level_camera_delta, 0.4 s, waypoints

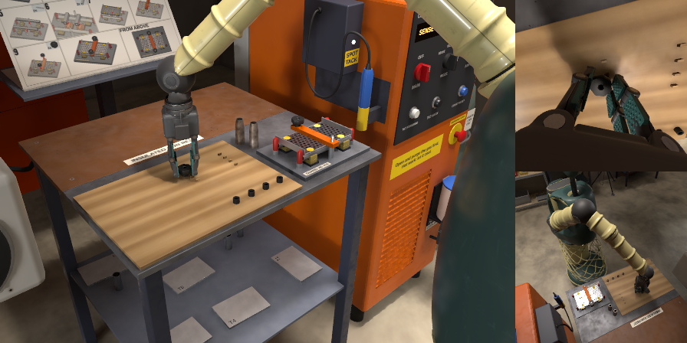R -183 602 1034, 0 100 0, 98 0 21, 32. Camera 646, 0 52 86, 100 1 0

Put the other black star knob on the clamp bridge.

R546447511500457500468
